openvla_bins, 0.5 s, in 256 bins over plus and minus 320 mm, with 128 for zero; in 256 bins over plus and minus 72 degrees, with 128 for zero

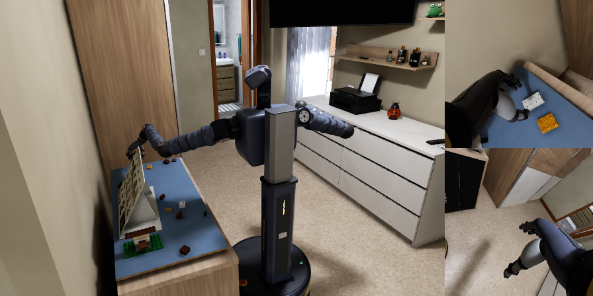R 414 -105 2052, 4 92 40, -77 -22 59, 96, tips 15 -12 123, 21 106 124, 4 106 125, -13 107 122, -28 104 102. L -548 63 1967, 5 92 40, 100 -6 1, 55, tips 15 -12 125, 24 -82 125, 6 -82 126, -10 -40 66, -21 -39 60. Base. Camera 1681, -5 -91 -40

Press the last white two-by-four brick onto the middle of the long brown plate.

128 128 128 128 128 128 255 128 128 128 128 128 128 128 128 128 128 128 128 128 128 128 128 138 132 128 126 128 148 128 128 128 128 128 128 128 128 128 128 128 128 128 128 128 128 128 128
